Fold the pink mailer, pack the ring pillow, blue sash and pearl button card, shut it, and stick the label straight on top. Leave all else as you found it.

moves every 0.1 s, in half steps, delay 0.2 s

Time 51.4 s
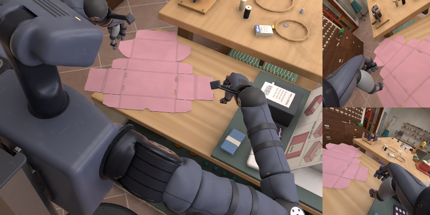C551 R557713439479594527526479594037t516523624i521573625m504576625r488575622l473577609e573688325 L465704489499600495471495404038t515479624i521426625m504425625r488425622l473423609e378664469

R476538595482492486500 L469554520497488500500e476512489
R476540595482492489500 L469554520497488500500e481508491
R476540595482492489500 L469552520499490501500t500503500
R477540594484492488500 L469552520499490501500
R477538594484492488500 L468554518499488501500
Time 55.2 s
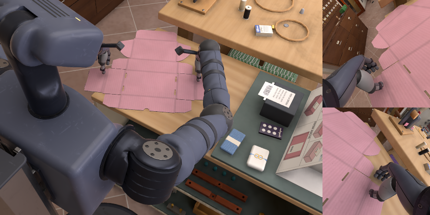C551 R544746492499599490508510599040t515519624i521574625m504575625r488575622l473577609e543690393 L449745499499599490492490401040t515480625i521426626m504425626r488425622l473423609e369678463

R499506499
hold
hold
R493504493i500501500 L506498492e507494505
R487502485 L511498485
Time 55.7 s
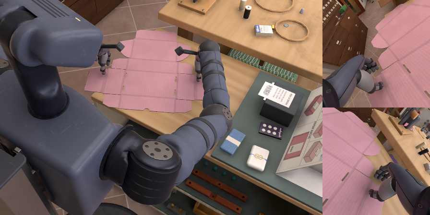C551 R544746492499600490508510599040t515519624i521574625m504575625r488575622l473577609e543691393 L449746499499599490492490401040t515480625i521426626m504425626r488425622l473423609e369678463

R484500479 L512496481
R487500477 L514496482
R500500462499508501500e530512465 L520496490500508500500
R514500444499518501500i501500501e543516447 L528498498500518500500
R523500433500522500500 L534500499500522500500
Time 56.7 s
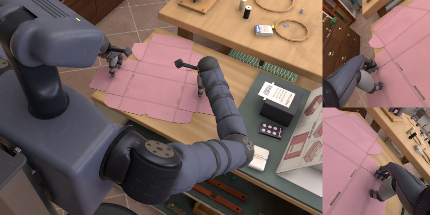C551 R546745469497600491529509595041t515519624i521575626m504575625r488575622l473577609e556698373 L461746495497599490471489405040t515480625i521426626m504425626r488425622l473423609e375679465

R512504445499518501500 L533500497500518500500
R509504457499514501500 L527500497500514500500
R506502465497512500500 L523500498500512500500
R504502466497512500500 L520500498501512499500
R503502468499510501500i499500500 L520500498501512499500
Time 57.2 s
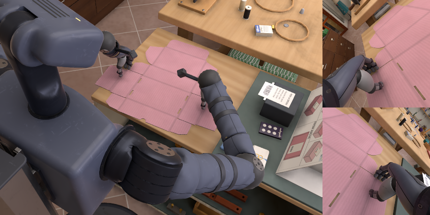C551 R549746455495600492545509589040t515519624i521574625m504575625r488575622l473577609e561701359 L469746494495599491456489411040t515480625i521426626m504425626r488425622l473423609e381679467

R506502471499510501500 L520500498500510500500
R504502480 L514500498
hold
hold
Ri500500501 Li499500500
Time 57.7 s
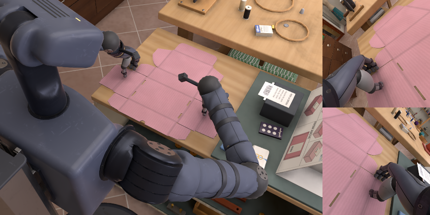C551 R550746448495600492552510585040t515519624i521574625m504575625r488575622l473577609e563702353 L474746494494599491449490415040t515480625i521426625m504425626r488425622l473423609e384680468

hold
hold
Ri501501500 B496500500
B483500500
Li501500500 B468500500
Li501502500 B456500500
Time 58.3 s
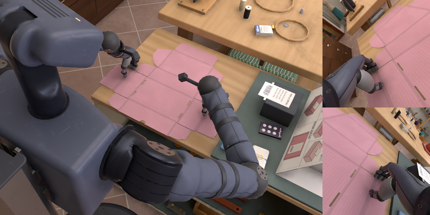C551 R550745448495599492552510585041t515519624i521574626m504575625r488575622l473577609e563702353 L474746494494599491449490415040t515480625i520425625m504425626r488425622l473423609e384680467

B452500500
Ri500498500 B456500500
B469500500
L503504506 B486500500
hold
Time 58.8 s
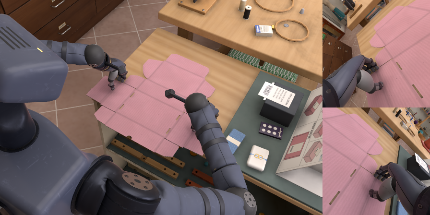C551 R538745428495600492552510585041t515519624i521575626m504575625r488575622l473577609e552702334 L462745474495600492449490415040t515480625i521426626m504425626r488425622l473423609e373680448

hold
Ri500501500
Li500499500
Ri500502500
hold
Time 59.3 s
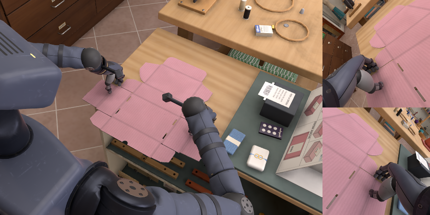C551 R537746426494599491551510585040t515519624i521573625m504575625r488575622l473577609e550702331 L460746472494599491449490415039t515480625i521426625m504425626r488425622l473423609e371680445

hold
hold
hold
R495472491510498493500t500492500i500508500m500508500r500508500l500505500 L494478517505500485500t500505500i500495500m500495500r500495500l500495500
R484450479520498487500t500484500i500516500m500516500r500516500l500513500 L490460536509502468500
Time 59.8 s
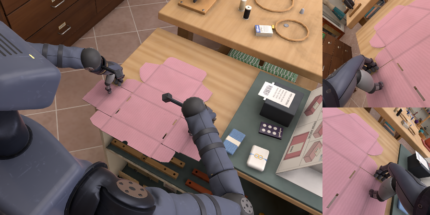C551 R536746426494599491551510585041t515519624i521574625m504575625r488575622l473577609e550702331 L460746472494599491449490415039t515480625i521426625m504425626r488425622l473423609e371680445

R456464467520494490500t500476500i500523500m500523500r500518500l500519497 L499460555506504456500t500505500r500496500
R427492459512488495500t500476499i500522500m500524500r500520500l500519494 L512472570502506449500t500503500i500497500m500498500r500498500l500498500
R416510455507486496500t500483499m500517500l500514493 L525480583500508446500t500507500i500493500m500494500r500494500l500494500
R418512458507486499500i500507499r500510500 L526486585499508449500
R440508470506488500500i500503499r500507499 L520488563500504462500e511496506
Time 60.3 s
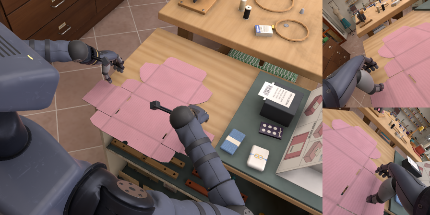C551 R528739420502600504547496588087t515496625i521598626m504598626r487595622l473595607e551703324 L462738483524597495446509416050t515486625i521421625m504420626r488420622l473418609e361679443

R463504480l499504498 L512492537501502477500e512490508
R475502485501496499500 L509494524501502483500e515486511
R475502488501496499500 L509498522499502484500e514484509
R476504489501496499500 L509498524501502486500
R475504488503496500500 L509498527501500486500
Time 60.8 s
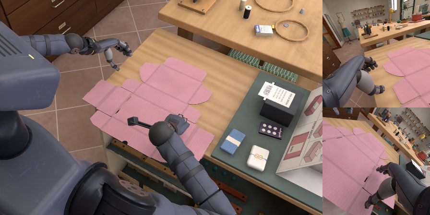C551 R513741412503600509539491592096t515488623i521603625m504606626r487607621l472603603e548707320 L468735498552585492447525419061t515491625i521415625m504415626r488414622l472412609e363677444

R474502486503496500500 L509496527501500486500t500503500i500497500m500497500r500497500l500497500e512536492
R470502484501494499500e497504497 L513502523498504483500t500504500i500496500m500496500r500496500e519566482
R464504481503492497500e496506496 L516508526497504479500
R463504480504494499500e490510492 L516516526494504478500l500499500
R460504477503494500500e488514492 L516516526493502477500
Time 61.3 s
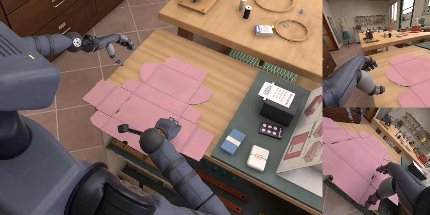C551 R506742409503599511535489593096t515488623i521602625m504606626r487607621l472604602e546709318 L471734504563577491450532419066t515494625i521412625m504413626r488412622l472410609e368684443

R463504480503494500500e489512494 L516514523494502478500
R467504482504494499500 L515520516492502483500
R468504483503494497500 L515520516491502484500
R468504483501494499500 L516520515494502484500
R470504484503494500500 L516518518494502484500
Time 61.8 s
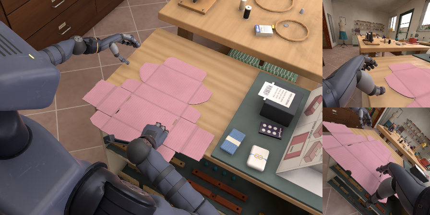C551 R496743404504599515530485594096t515488623i521602625m504606626r487607621l472604602e544712316 L476738511576562484454535418069t514495625i521411625m504411626r488411622l472409609e383700437

R467504482503494500500 L516518512492502485500
R447506472506492497500 L511512503495502491500
R431508463507488496500
R449504474e482516498 L497500500
R481500491e497504503
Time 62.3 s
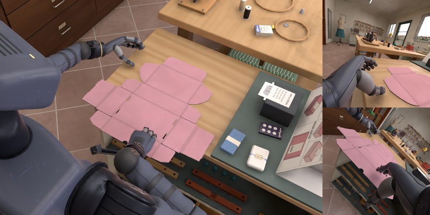C551 R485744399504598518523481595096t515488623i521603625m504606626r487607621l472604602e539717315 L481742513584550478457535417069t514495625i521411625m504411626r488411622l472409609e404697438

hold
hold
hold
hold
Rt505502501i500505498
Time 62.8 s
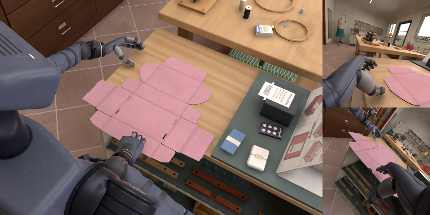C551 R479745395504598520520479596096t515488623i521603625m504606626r487607621l472604602e536719314 L480742513583550478457535417069t514495625i521411625m504411626r488411622l472409609e404697438

R500500500t534523502i501515494m500508499r500503499
Rt558554489i503531482m500519495r499513495l497504497
Rt554581469i505535476m500533487r497524488l494507495
Rt517590453i504526480m500537480r496527485l491513489
Rt488567461i503512489m501522487r497518488l491516486
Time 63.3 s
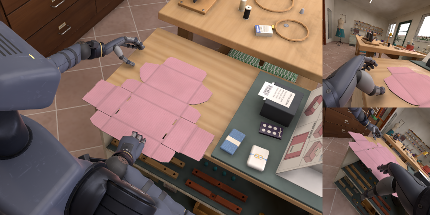C551 R479745395504598520520479596086t561520621i523623616m504619623r487615619l471605602e536719315 L480742513583550478457535417069t514495625i521411625m504411626r488411622l472409609e404697438

Rt479537478i501504495m501511491r498514488l494511489
Rt484515492m500506494l496506493
Rt491505498r499506493l498503496
R487510501i501504495l498504494
R463528504t499500500
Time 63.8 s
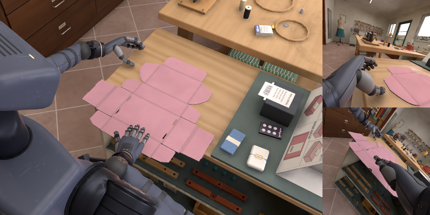C551 R479745395504598520520479596029t560601575i526639602m505650605r483642601l462618591e536719315 L480742513583550478457535417069t514495625i521411625m504411626r488411622l472409609e404697438

R445540505t499501500l499504495
R440544503t498501500i500504495
R453540502t499501499
R472534502
R487528501i500499500e494504500
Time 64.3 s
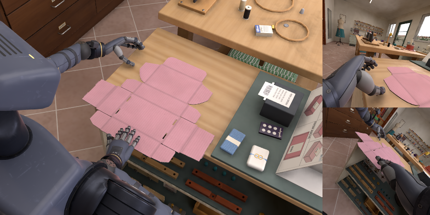C551 R467753396504598520520479596028t555604575i527640601m504654602r483644597l460620588e525726317 L480742513583550478457535417069t514495625i521411625m504411626r488411622l472409609e404697438

R496526498i500503496e501500499
R500524500
R499524499i501504494
R500520500m500501499 L512500492
L535500479
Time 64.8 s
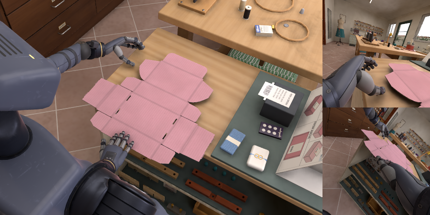C551 R465761397505598520520479596029t556604574i526641601m504654601r483644597l460621588e524727316 L480742513583550478457535417069t514495625i521411625m504411626r488411622l472409609e403697438

Ri500499500m501500499 L551500470
Rm501499501 L555500466
Ri500503496m501498502 L545498472496500498500
Rm501498501 L526496484489498494500
Rm501500499 L510494493482496489500
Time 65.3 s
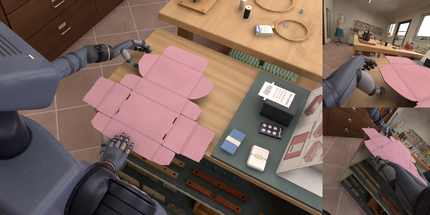C551 R465763397504598521520479596027t556604574i526638603m504654602r483644597l460621588e524727316 L491742507583550478457535417069t514495625i521411625m504411626r488411622l472409609e402703434

Rm500501498 L500492497479496486500
Ri500499500m500502497 L499492499483498491500
Ri500503496m500502496 L500498500492500497500
Rm500502495
Rm500503494
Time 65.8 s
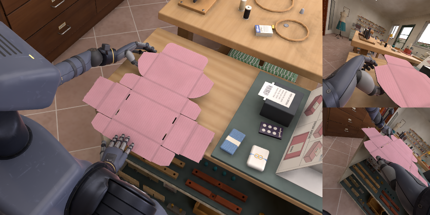C551 R465763397504598521520479596027t556604574i526640601m505651605r483644597l460621588e524727316 L493740505588540473461526412069t515495625i521411625m504411626r488411622l472409609e403704434

Rm500503494
Ri500499500m500502497
Ri501502497m500498503
R500490500i500499500
R500470500i501505494m500498503
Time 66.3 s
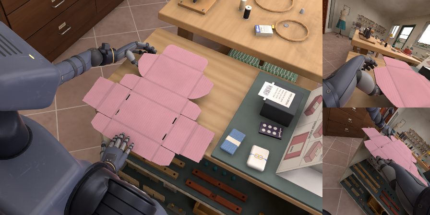C551 R465763397504598520520479596028t556604574i526639602m505655599r483644597l460621588e524727316 L493740505588540473461526412069t514495625i521411625m504411626r488411622l472409609e403703434

R505460509
R512460519m500501500 Lt501501500
R525470542i500503496e517486533
R542484570i500499500e525480545
R554492589e526476549
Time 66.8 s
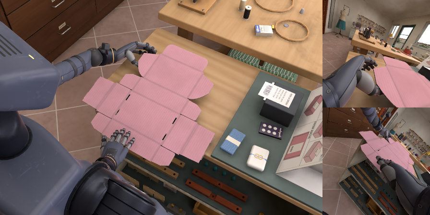C551 R466755399504598520520479596028t556604574i527641600m505653602r483644597l460621588e525726318 L493740505588540473461526412069t514495625i521411625m504411626r488411622l472409609e403703434

R557492595i500503496e525476548 L499500501
R549496580e518478540
R533506554
R519514529
R508520512
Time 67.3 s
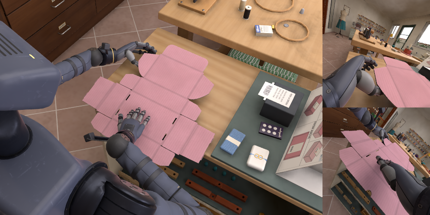C551 R480753421504598520520480596028t556604574i526640601m505653602r482644597l460621588e531720332 L493740505588540473461526412070t515496625i521411625m504411626r488411622l472409609e403703434

R501524501
R499528499
R500524500i501502496m499499501 L505490493497502503500
Ri501502497m500498502r500501500 L511478476494504508500t501499500
R500512497m500497503 L517466460491508514500e435488518
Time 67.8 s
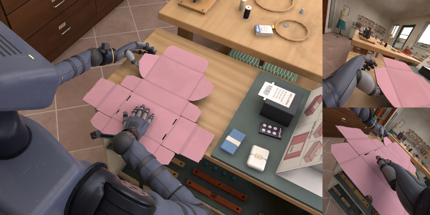C551 R482758424505597522520478595030t556604574i526642598m504656599r482645597l460621588e530721331 L493740505588540473461525412070t514496624i521411625m504411626r488411622l472409609e402703434

Ri501501498m500496504r500499502 L524464446486516518500e443466530
Ri502501498r500499501l500499500 L517462438482516519500
Ri502500498m501497504 L502462434481512518500t504503500
Ri503500497m502494507 L481466428484506512500t505505500
Rr501498503l500504495 L465474426488502508500t506507500
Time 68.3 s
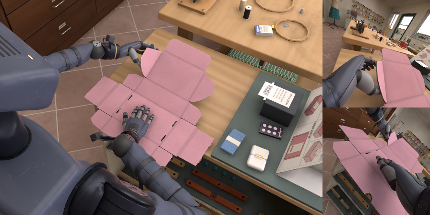C551 R482758424505597524520476595031t556604574i526644597m503656598r482646596l460620589e530721330 L497731492578548459449509414065t512491624i521411625m504411626r488411622l472409609e386695441

Ri502498499m503493508r501497504 L460492423493500504500t506508500
Ri501500499m503493508r501497503 L462512426t506509499
Ri499499502m504495507r501496504l499503496 L467530438t505508499e451494488
Rm503495507r500498502 L474538454t503507499e468506486
Ri498499503 L482542468e481520482
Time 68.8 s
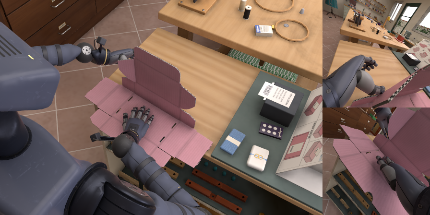C551 R482759424505597523520476595030t556604574i528643595m504654601r483645598l461620588e530721330 L488728474575548455448501415068t516494625i521411625m504411626r488411622l472409609e369688442

Ri499499502 L488538481t498504500e489528483
Ri499500501m502492508r499499501 L493526493t496503500e496522487
Ri500501500m501491509 L497514497t494502500e496510493
R500508500m501492508 L506500513t493500500e508504500
Rm501495505r499500500 L518490532t492500500e524502508
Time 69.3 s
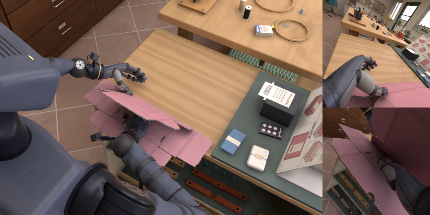C551 R482759424505597523520477595029t556604574i527642597m505654602r483644598l461621588e530721330 L483737466575548454448500415073t521499624i521411625m504411626r488411622l472409609e364692438

Ri500500499m501496504 L525488545500500500500t494499500e534504510
Ri500501498r500500499 L522496545t495499500e535510506
Ri500500499m501495505r500500499 L515502540
L507508534t498499500
Ri500499501r500499501 L503512533t500500499
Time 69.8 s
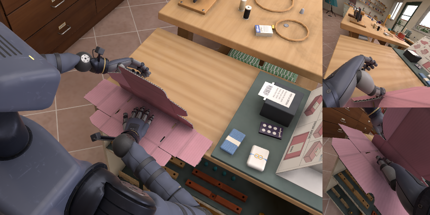C551 R482759424505597523520477595030t556604574i527644596m505654601r482644598l461621588e530721330 L487735474575548454448500415071t513497624i521411625m504411626r488411622l472409609e370693439

Rr500500501 L501514531
Rm501494506 L502510523t501500500
Rr500501500 Lt502500500
Rm501494507 L500502503
Lt502500500
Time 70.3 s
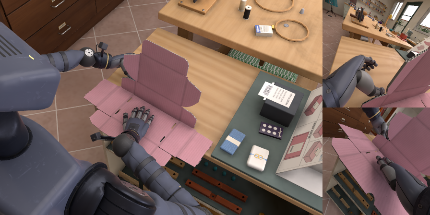C551 R482759424505597523520477595030t556604574i527643596m505654601r482645597l461621588e530721330 L488738482575548454448500415070t512496624i521411625m504411626r488411622l472409609e377697438

Rm501493508
Rm501494507 Lt502501500
Rr500500499
Rm501494507 L500502503
Rr500499500
Lt500500501
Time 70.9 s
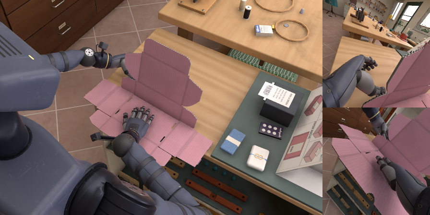C551 R482759424505597523520477595030t556604574i527643597m505654602r482645597l461621588e530721330 L488738482575548454448500415069t515496624i521411625m504411626r488411622l472409609e377697438

Rm500494506r500500501
Rm500495505
Rm500494506
Rm501493507
Rr500500499 L497502503503500503500
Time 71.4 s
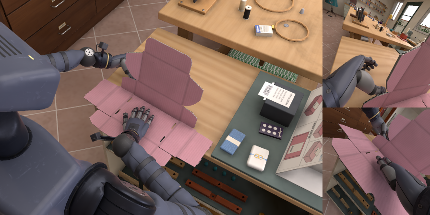C551 R482759424505597523520477595030t556604574i527643597m504654601r482645597l460621588e530721330 L488738482575548454448500415069t516496625i521411625m504411626r488411622l472409609e377697438

L481506509513506520500t499501499
Rr500500499 L464510511524512538500t499500499i500504500m500504500r500504500l500504501
L455510501529510544500t500498499i500505500m500505500r500505500l500505501
Rm500493507r500500501l500499500 L454512485525506539500t500496500i500505500m500505500r500505500l500504500
L460506471509502516500t500498500i500501500m500501500l500500499e467450511
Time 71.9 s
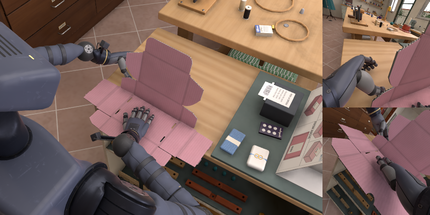C551 R482759424505597523520477595029t556604574i527643597m505653602r482645597l460621588e530721330 L483741484562566458443500418067t515495624i521413625m504413626r488412622l473412610e375690442

L472500463492502491500t500490500i499505500m500503500r500506500l499502498e458502487
Rm500493508l499504495 L486498458479502471500t501476497i499513499m500507499r500505500
Rr500500499 L499494457471500459500t503462491i499522497m500512498
Rr500501499 L510492461468500456500t504461487i500524495m500515497l500499499
Rr500500499 L520492463472500461500t500509503i501500501m500502501r500504500l500504500
